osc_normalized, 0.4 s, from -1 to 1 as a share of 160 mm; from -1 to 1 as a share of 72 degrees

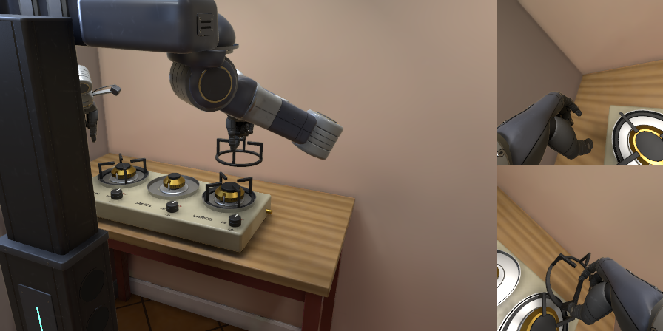R 513 -97 239, 0 0 -100, 99 15 -1, 29, tips 15 17 124, 16 78 126, 7 45 63, -10 42 56, -22 42 51. L 441 400 220, 0 0 -100, -77 -64 0, 31, tips 15 -15 125, 15 -78 125, 6 -44 74, -10 -41 66, -22 -39 59. Base. Camera -564 -544 637, 87 32 -37, 36 -93 3

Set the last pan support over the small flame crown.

[-0.324, 0.468, 0.116, 0.002, 0.002, 0.193, 0.71, 0.000, 0.000, 0.000, 0.000, 0.000, 0.000, 0.000, 0.000, 0.000, 0.000, 0.000, 0.000, 0.000, 0.000, 0.000, 0.000, 0.002, -0.001, 0.000, 0.000, 0.000, 0.35, 0.000, 0.000, 0.000, 0.000, 0.000, 0.000, 0.000, 0.000, 0.000, 0.000, 0.000, 0.000, 0.000, 0.000, 0.000, 0.000, 0.000, 0.000]
